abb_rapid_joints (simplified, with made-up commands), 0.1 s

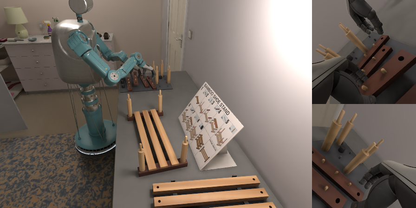R joints 42 19 -47 99 15 -81 42, 532 -96 103, 0 0 -100, 99 12 0, 43, tips 15 18 125, 22 76 126, 4 75 125. L joints 31 14 -59 109 -2 -90 58, 429 28 60, 0 0 -100, -100 4 0, 32, tips 15 -22 124, 21 -69 125, 4 -70 125. Torso joints 336. Base. Camera 324 -1485 767, 16 82 -55, 98 -19 0
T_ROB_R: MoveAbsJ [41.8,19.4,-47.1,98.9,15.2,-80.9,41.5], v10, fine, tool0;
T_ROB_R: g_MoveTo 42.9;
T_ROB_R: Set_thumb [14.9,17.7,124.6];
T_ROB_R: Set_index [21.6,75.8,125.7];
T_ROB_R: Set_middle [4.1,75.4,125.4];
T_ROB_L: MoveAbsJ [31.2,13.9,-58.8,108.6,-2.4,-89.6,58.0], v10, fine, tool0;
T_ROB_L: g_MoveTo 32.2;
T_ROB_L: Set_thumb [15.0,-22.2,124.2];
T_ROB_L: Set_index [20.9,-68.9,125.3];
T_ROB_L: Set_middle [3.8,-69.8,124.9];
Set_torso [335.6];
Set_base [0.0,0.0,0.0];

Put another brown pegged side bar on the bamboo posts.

T_ROB_R: MoveAbsJ [44.4,13.4,-48.9,92.9,12.7,-80.7,42.4], v300, fine, tool0;
T_ROB_R: g_MoveTo 42.8;
T_ROB_R: Set_thumb [15.0,17.4,124.7];
T_ROB_R: Set_index [21.5,75.1,125.7];
T_ROB_R: Set_middle [4.1,75.5,125.3];
T_ROB_L: MoveAbsJ [31.7,17.8,-55.1,115.5,1.3,-93.5,55.3], v300, fine, tool0;
T_ROB_L: g_MoveTo 17.5;
T_ROB_L: Set_thumb [16.3,-39.2,120.4];
T_ROB_L: Set_index [20.9,-56.0,122.3];
T_ROB_L: Set_middle [3.9,-65.2,123.4];
Set_base [-0.1,-0.2,0.0];
